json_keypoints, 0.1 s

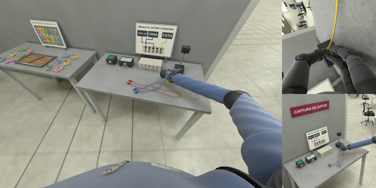R 1019 -351 51, 60 -68 -41, 4 54 -84, 0, tips 0 -15 176, 15 9 179, -15 1 177. Base. Camera 133 -2 740, 64 3 -77, 5 -100 0
{"arm": {"points": [946.8, -268.9, 100.8, 1018.7, -356.4, 59.8, 1019.5, -345.6, 43.0], "thumb": [0.0, -15.5, 176.4], "index": [15.2, 8.6, 178.5], "middle": [-15.2, 1.2, 177.2]}, "base": [0.0, 0.0, 0.000]}

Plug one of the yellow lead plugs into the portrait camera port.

{"arm": {"points": [954.7, -272.5, 99.1, 1026.7, -359.9, 58.0, 1027.5, -349.1, 41.3], "thumb": [0.0, -11.0, 175.0], "index": [15.2, 2.9, 176.3], "middle": [-15.2, -0.5, 176.6]}, "base": [0.1, 0.0, 0.000]}
